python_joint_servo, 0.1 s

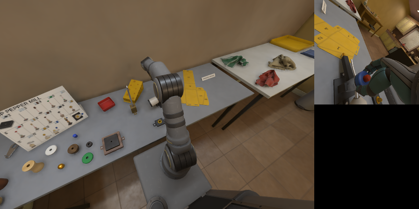R joints 8 33 0 79 -25 95 138, 451 -141 123, 1 0 -100, -79 -61 -1, 35, tips 13 15 104, 20 62 105, 5 62 105. Torso joints 353. Base. Head -26 52. Camera 8 126 637, 56 -27 -79, -44 -90 0
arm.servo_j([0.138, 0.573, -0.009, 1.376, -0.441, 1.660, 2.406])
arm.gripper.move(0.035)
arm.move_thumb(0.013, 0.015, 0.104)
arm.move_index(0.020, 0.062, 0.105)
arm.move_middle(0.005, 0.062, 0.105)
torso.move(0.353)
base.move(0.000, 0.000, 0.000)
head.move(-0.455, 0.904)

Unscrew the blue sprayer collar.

arm.servo_j([0.146, 0.340, 0.068, 1.721, -0.682, 1.299, 2.031])
arm.gripper.move(0.019)
arm.move_thumb(0.013, 0.029, 0.102)
arm.move_index(0.019, 0.056, 0.104)
arm.move_middle(0.005, 0.055, 0.103)
head.move(-0.452, 0.904)
